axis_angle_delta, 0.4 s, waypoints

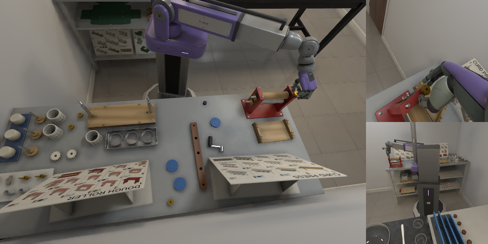R 311 706 1038, 1 -1 -100, 75 66 0, 31, tips 15 24 122, 24 69 123, 6 71 123, -8 30 72, -18 31 64. Base. Camera 903 176 1705, -44 -1 -90, -16 98 7

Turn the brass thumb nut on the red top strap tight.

position: 0.0 -0.1 0.0; rotation: 0.00 0.01 1.00 52.1; gripper: 3.0; thumb: 0.0 0.0 0.0; index: 0.0 0.1 0.0; middle: 0.0 0.0 0.0; ring: -0.1 0.2 0.5; little: 0.0 0.2 0.4
base: 0.0 0.0 0.0
